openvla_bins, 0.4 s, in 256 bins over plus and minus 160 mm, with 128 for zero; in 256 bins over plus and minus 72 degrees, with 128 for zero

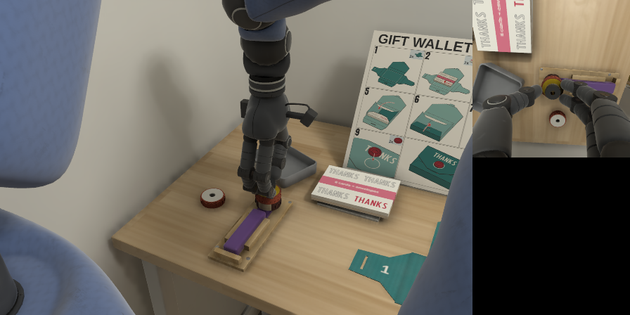R 62 40 832, 6 84 53, -48 49 -72, 33, tips 0 -29 177, 15 27 178, -15 27 178. Camera 553, -6 -84 -53

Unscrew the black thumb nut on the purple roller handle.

128 128 127 132 192 168 55 128 128 128 128 128 128 128 128 128
